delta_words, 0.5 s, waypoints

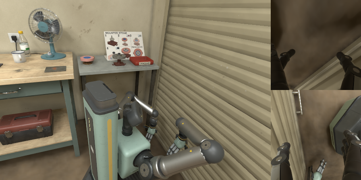R 361 899 764, -1 100 -1, -92 -1 -39, 126, tips 0 -75 145, 23 74 147, 0 74 147, -23 74 147. L 221 1154 1152, -3 100 -2, 53 3 85, 104, tips 0 62 145, 23 -100 132, 0 -59 146, -23 -102 129. Base. Camera 1326, 3 46 89, 100 -6 0

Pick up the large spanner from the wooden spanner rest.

R right 0r500500500 L left 72 down 12 away 71 tipaway 1 ccw 21 close 33t500487499i500497497m500521492r500501501 B500500500
